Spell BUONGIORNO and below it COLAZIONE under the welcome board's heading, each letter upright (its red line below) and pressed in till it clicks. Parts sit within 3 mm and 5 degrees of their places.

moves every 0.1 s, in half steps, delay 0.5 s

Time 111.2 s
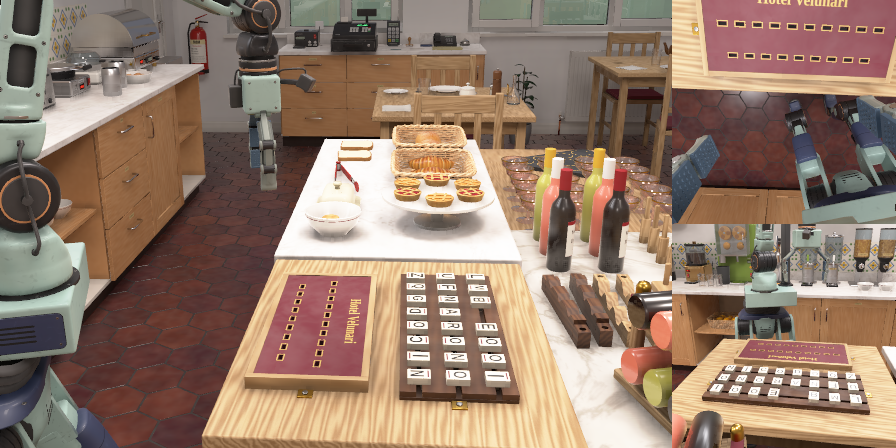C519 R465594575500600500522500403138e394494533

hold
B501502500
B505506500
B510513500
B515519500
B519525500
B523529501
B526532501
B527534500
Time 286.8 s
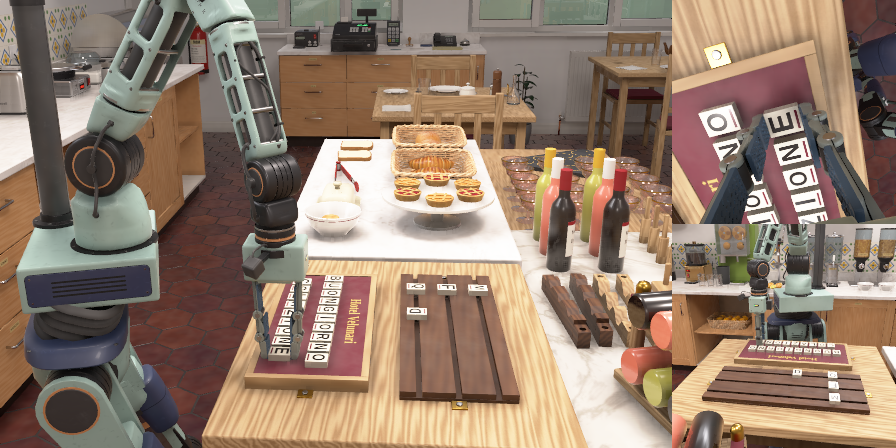C519 R474652531500600500400500508035e444504561

hold
hold
R500496500500500500512
hold
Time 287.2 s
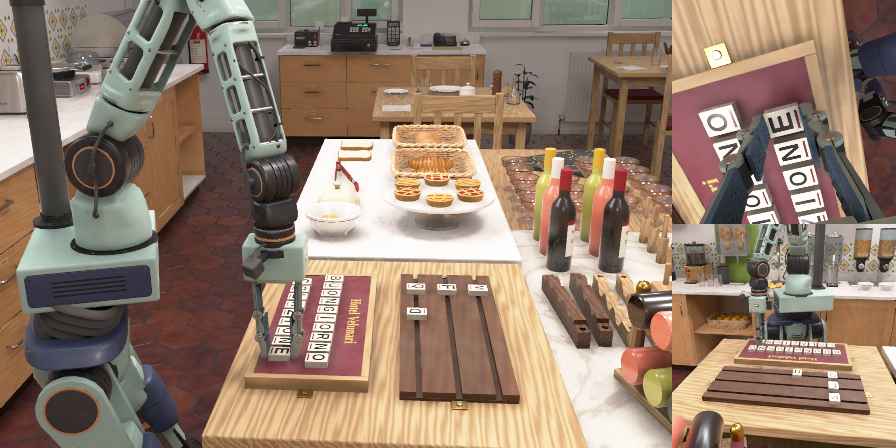C519 R474652531500600500400500508035e444504561

hold
R500500500
hold
hold
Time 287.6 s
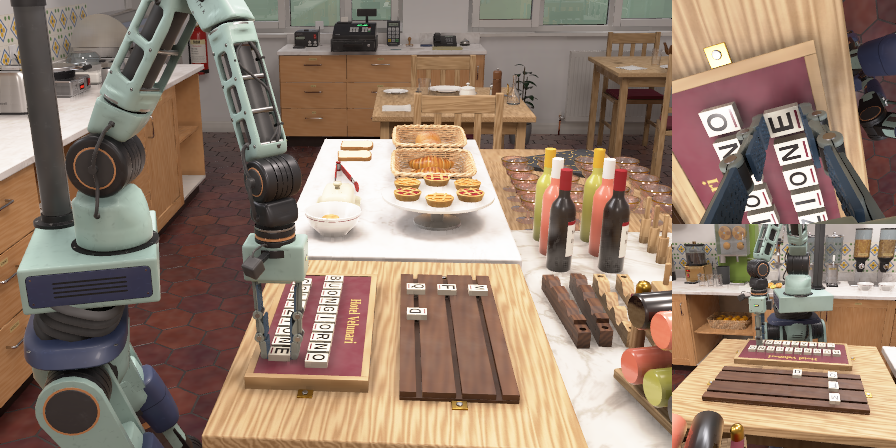C519 R474652531500600500400500508035e444504561

R500494500
R500480500
R500462500
R499448502
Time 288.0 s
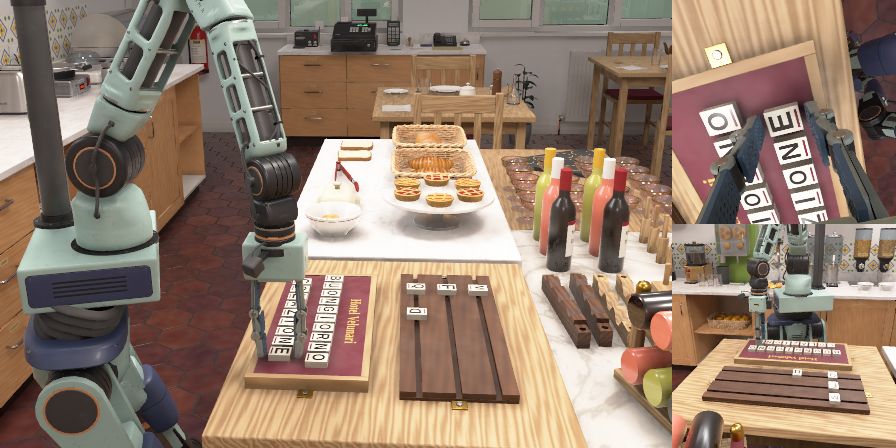C519 R474651531500600500400500508047e443504561

R499434502
R499422502
R500420500
R500422500
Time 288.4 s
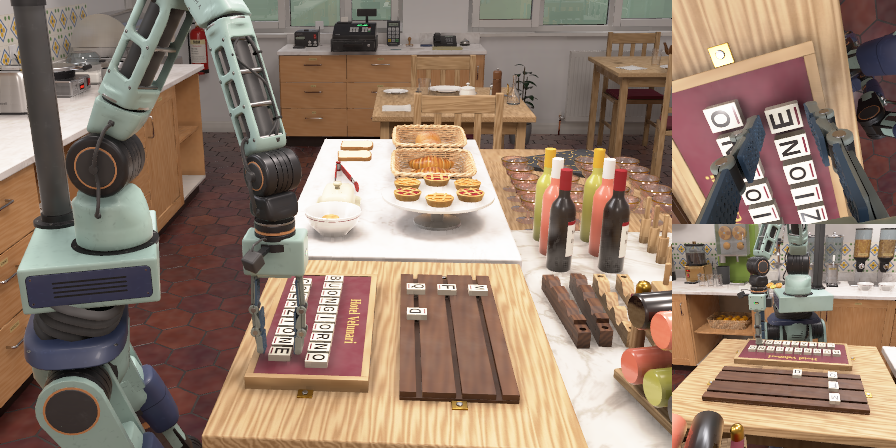C519 R474647531500600500400500508047e440502563

R500436500
R500452500
R502468501
R502482501
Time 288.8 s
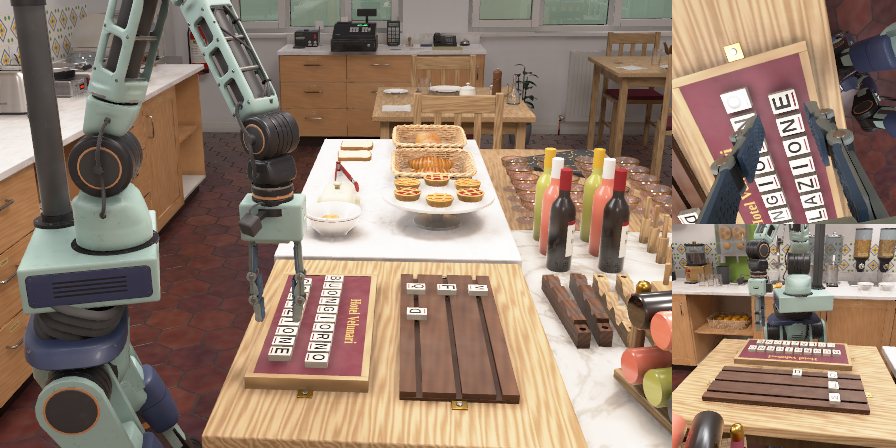C519 R474633531501600500400501508047e429497566

R500492500502500501500
hold
hold
R500500500
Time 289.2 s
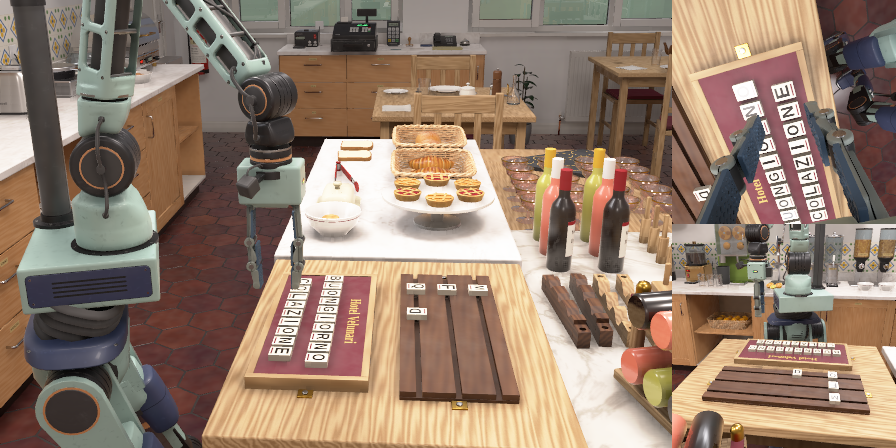C519 R474620531501600499400501508047e415494565

hold
hold
hold
hold
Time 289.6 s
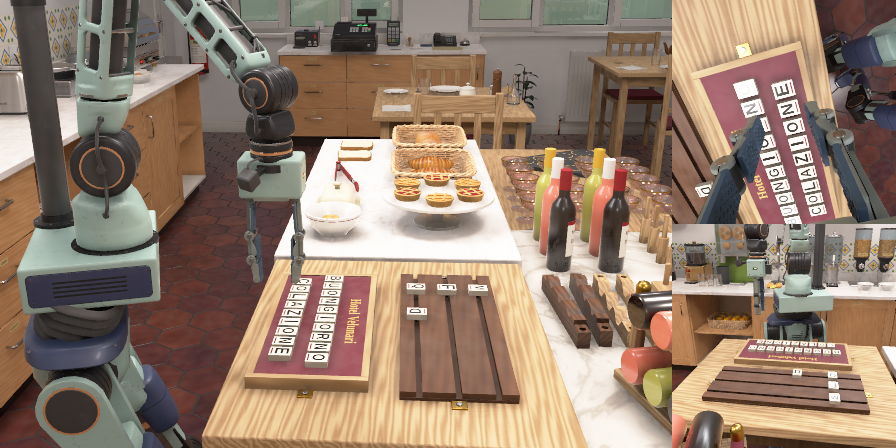C519 R474618531500600500400500508047e414494565

hold
hold
hold
hold
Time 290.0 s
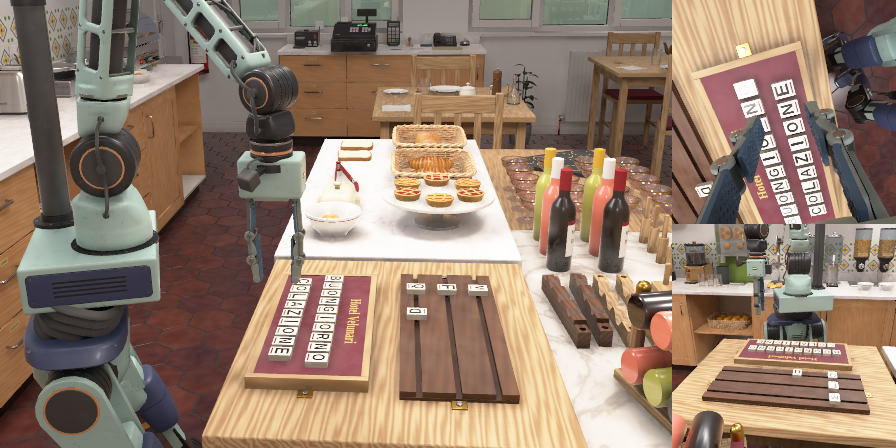C519 R474618531500600500400500508047e414494565

hold
hold
hold
hold
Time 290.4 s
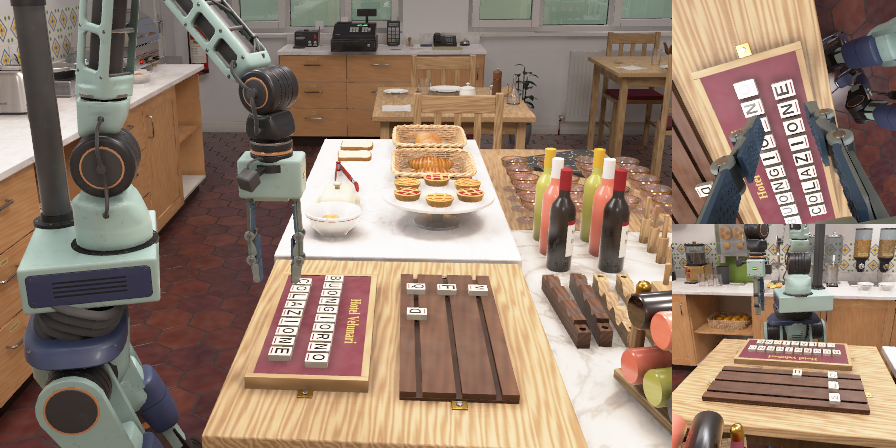C519 R474618531500600500400500508047e414494565

done
